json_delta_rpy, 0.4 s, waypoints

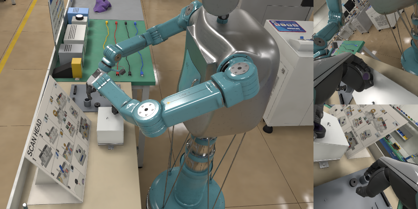R 496 -224 868, 0 0 -100, 89 45 0, 26, tips 15 18 125, 15 75 125, 6 44 74. L 406 -72 909, 3 0 -100, 44 90 2, 25, tips 14 -26 124, 24 -64 125, 6 -69 125. Base. Camera 479 917 1775, -19 -74 -64, -98 17 9

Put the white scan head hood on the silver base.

{"right": {"position": {"x": -0.1, "y": 0.0, "z": 0.3}, "thumb": {"thumb_x": -0.5, "thumb_y": -0.3, "thumb_z": -0.1}, "index": {"index_x": 0.1, "index_y": 0.7, "index_z": 0.1}, "middle": {"middle_x": -0.1, "middle_y": 0.1, "middle_z": -0.5}}, "left": {"position": {"x": -0.1, "y": -0.3, "z": -5.2}, "rotation": {"roll": 0.1, "pitch": -0.1, "yaw": -0.1}, "grip": 0.10, "thumb": {"thumb_x": 2.5, "thumb_y": -33.4, "thumb_z": -13.4}, "index": {"index_x": -2.2, "index_y": 12.8, "index_z": -4.6}, "middle": {"middle_x": -0.7, "middle_y": 21.6, "middle_z": -9.6}}, "base": {"forward": 0.1, "left": -0.2, "turn_left": 0.0}}
